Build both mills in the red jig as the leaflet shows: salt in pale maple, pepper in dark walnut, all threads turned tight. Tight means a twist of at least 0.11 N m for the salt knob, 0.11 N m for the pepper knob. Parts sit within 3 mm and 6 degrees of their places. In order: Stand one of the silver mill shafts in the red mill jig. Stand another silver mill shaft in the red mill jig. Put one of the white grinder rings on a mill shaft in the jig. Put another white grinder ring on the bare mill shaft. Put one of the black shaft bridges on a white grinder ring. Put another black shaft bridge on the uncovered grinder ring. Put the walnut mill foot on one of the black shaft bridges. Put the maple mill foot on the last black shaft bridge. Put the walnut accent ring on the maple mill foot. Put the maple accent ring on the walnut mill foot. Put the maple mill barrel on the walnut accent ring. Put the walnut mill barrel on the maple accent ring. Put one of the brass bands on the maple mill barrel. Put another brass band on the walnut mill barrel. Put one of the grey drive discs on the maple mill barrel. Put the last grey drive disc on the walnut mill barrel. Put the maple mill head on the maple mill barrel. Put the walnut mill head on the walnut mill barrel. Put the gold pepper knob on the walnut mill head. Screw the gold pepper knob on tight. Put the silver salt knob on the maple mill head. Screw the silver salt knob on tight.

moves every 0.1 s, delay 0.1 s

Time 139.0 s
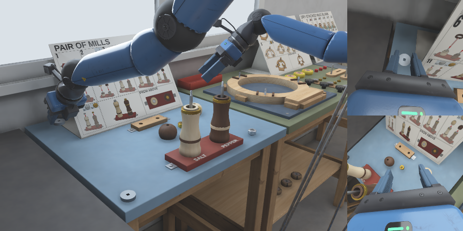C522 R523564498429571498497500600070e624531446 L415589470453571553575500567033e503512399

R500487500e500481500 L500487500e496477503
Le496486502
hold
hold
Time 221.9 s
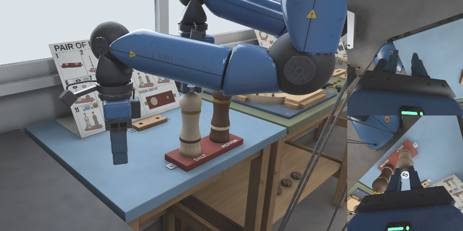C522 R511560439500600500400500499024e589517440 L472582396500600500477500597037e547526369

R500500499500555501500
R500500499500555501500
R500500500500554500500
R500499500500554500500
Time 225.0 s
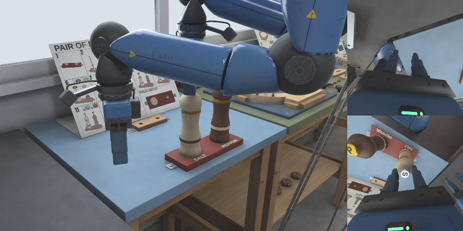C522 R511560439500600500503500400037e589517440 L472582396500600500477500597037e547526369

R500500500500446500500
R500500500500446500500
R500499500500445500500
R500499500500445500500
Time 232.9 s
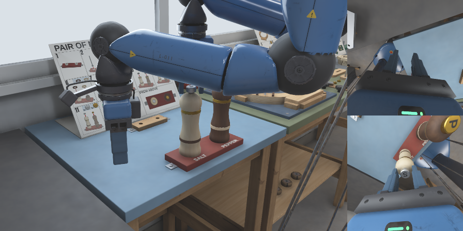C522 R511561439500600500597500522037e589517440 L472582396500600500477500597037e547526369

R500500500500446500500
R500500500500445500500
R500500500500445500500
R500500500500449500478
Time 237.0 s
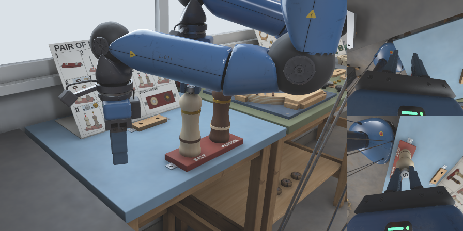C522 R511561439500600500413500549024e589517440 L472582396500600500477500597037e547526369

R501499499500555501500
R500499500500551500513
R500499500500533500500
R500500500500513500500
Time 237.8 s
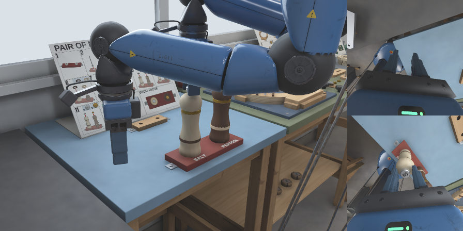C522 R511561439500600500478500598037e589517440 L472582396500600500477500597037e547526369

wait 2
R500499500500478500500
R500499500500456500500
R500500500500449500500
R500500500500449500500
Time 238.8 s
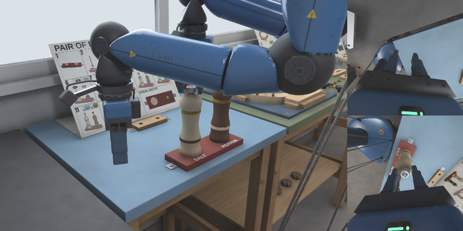C522 R511561439500600500400500505037e589517440 L472582396500600500477500597037e547526369

R501499500500448500500
R500500500500449500500
R500500500500449500500
R500500500500449500500
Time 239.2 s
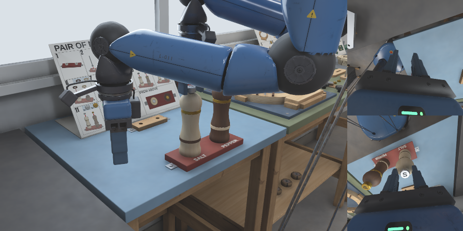C522 R511560439500600500426500433037e589517440 L472582396500600500477500597037e547526369

R500500500500449500500
R500500500500448500500
R500499500500449500500
R500499500500449500500
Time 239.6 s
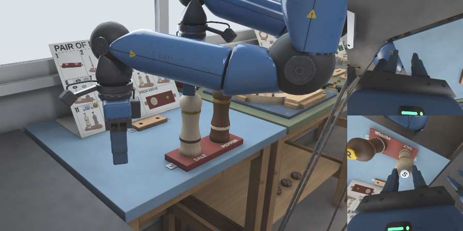C522 R511561439500600500494500400037e589517440 L472582396500600500477500597037e547526369

R500500500500449500500
R501500500501449500500
R500500500501449500500
R500500500500449500500
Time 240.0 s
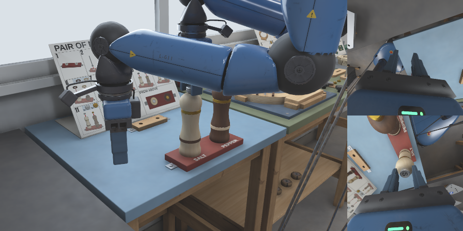C522 R511561439500600500566500425037e589517440 L472582396500600500477500597037e547526369

R500499500500448500500
R501499500500452500478
R500500500500469500500
R500500500500487500500
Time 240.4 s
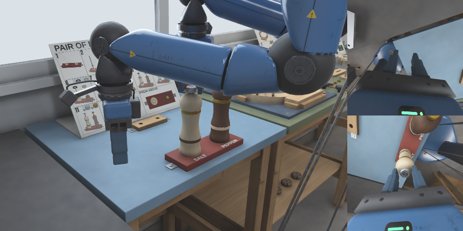C522 R511561439500600500598500481037e589517440 L472582396500600500477500597037e547526369

R500500500500496500500
hold
hold
hold
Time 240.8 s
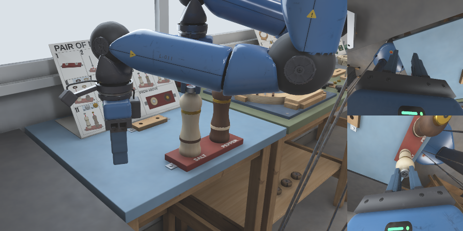C522 R511560439500600500599500484024e589517440 L472582396500600500477500597037e547526369

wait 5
R500501500500522500500
R500501500500544500500
R500500500500551500500
R500499500500551500500
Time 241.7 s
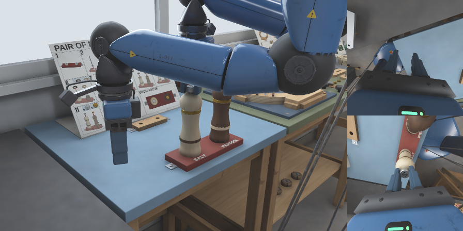C522 R511561439500600500583500445024e589517440 L472582396500600500477500597037e547526369

R500499500500551500500
R500499499500551500500
R501499499500551500500
R501499500499551500500
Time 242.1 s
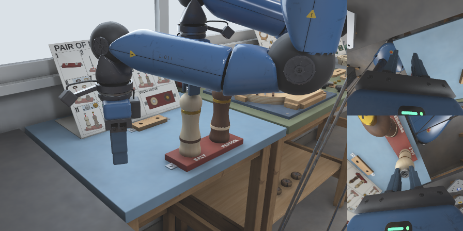C522 R511561439500600501521501402024e589517440 L472582396500600500477500597037e547526369

R500499500499551500500
R500499500500551500500
R500499500500551500500
R500499500500551501500
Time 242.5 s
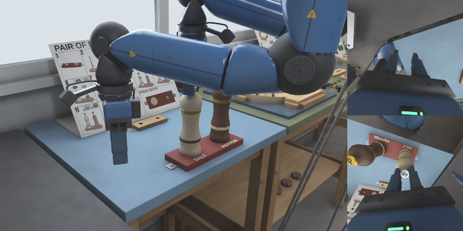C522 R511561439500600500446501416024e589517440 L472582396500600500477500597037e547526369

R500499500500552501500
R500499499500552500500
R500499499500551500500
R500499500500551500500
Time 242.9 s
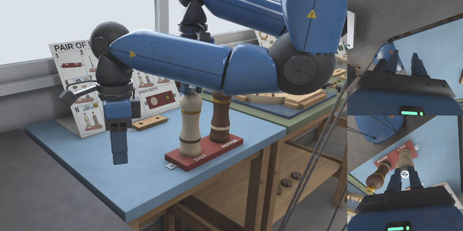C522 R511561439500600500402501478024e589517440 L472582396500600500477500597037e547526369

R500499500500551501500
R500499500500551501500
R500499500500552500500
R500500500500552500500
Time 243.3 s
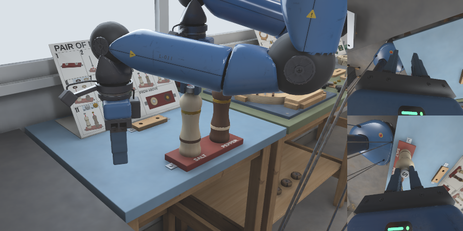C522 R511561439500600500415500553024e589517440 L472582396500600500477500597037e547526369

R500500500500552500500
R501500500500549500500
R501500500500532500500
hold
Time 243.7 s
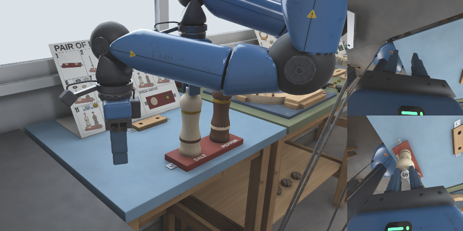C522 R511561439500600500471500596024e589517440 L472582396500600500477500597037e547526369

R500500500500497500500
R500500500500490500513
R500500500500492500500
hold
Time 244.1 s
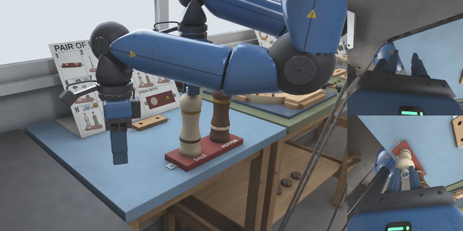C522 R511561439500600500467500594024e589517440 L472582396500600500477500597037e547526369

hold
hold
hold
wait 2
R504496501499500504500
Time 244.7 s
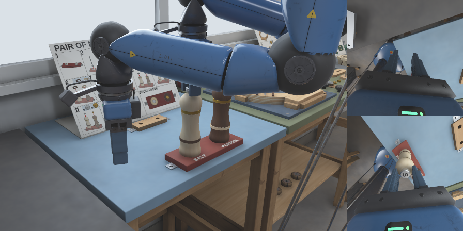C522 R511561439500600500466500594037e589517440 L472582396500600500477500597037e547526369

R508492503497500508500
R512489504496500511500
R515487506495500513500
R518485509495498513500
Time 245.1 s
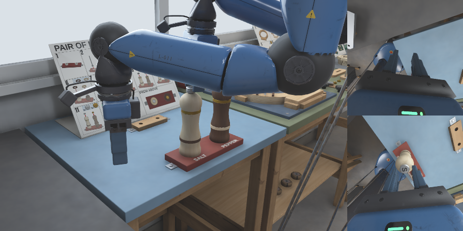C522 R514557440487599495466500594037e601522441 L472582396500600500477500597037e547526369

R520483512495495513500
R519485514494493513500
R518487515494492513500
R519486515494492513500
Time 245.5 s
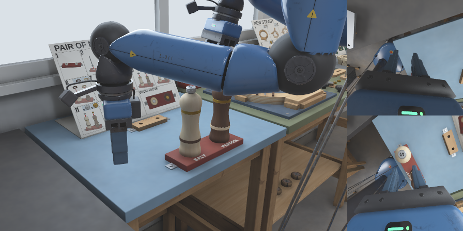C522 R523550446468594485459500591037e617525443 L472582396500600500477500597037e547526369

R521485516493492513500
R521484516492492513500
R521484515492492513500
R520488514492492512500
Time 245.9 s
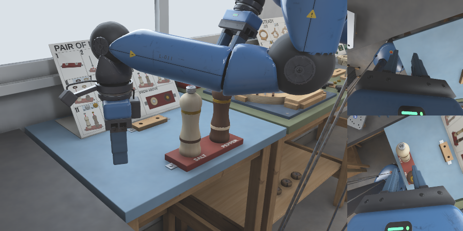C522 R532543453453583471448500585037e629526441 L472582396500600500477500597037e547526369

R518491513493492510500
R514495510494494508500
R510498506496496505500
R505500503498498502500
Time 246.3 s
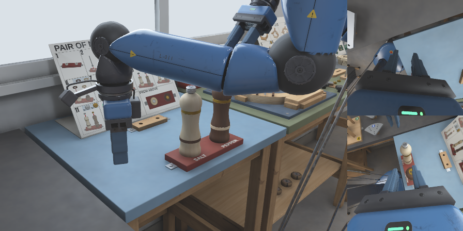C522 R540540458445572458439500579037e632526438 L472582396500600500477500597037e547526369

hold
R500500500500500500500
hold
hold
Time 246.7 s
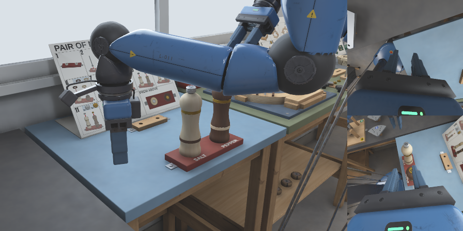C522 R540540458444571456438500579037e632526438 L472582396500600500477500597037e547526369

hold
hold
R500500500
hold
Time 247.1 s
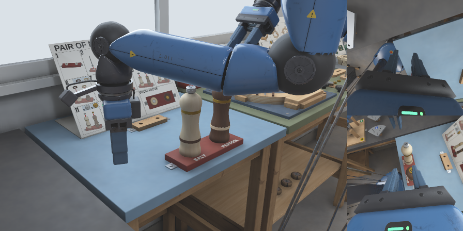C522 R540540458444571456438500579037e632526438 L472582396500600500477500597037e547526369

hold
hold
hold
hold
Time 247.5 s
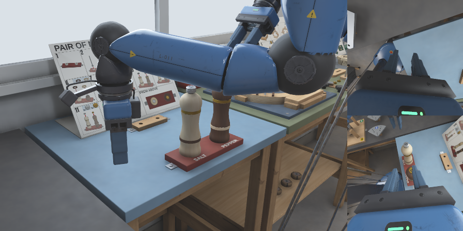C522 R540540458444571456438500579037e632526438 L472582396500600500477500597037e547526369

done
